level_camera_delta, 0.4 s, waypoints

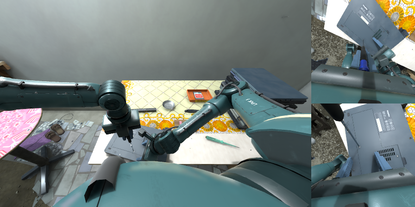R -67 533 200, -55 82 15, 25 -1 97, 66. L -109 381 202, -1 100 0, 97 1 23, 17. Base. Head -20 45. Camera 572, 0 71 71, 100 0 0

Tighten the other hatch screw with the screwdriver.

R500503501501500499500 L503500502501390500483 B500500500
